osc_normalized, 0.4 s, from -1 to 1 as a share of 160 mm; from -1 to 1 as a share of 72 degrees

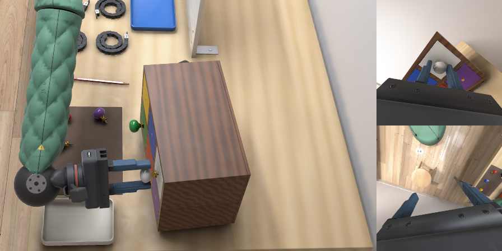R 541 48 400, 0 0 -100, 0 100 0, 110. L 986 467 166, 47 88 -1, 39 -21 -90, 36. Camera 1497 41 1222, -42 43 -80, 61 79 10

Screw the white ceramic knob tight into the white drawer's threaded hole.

[0.000, -0.003, 0.000, 0.000, 0.000, 0.000, -1.00, 0.001, -0.005, 0.002, -0.330, -0.616, 0.002, 0.34]
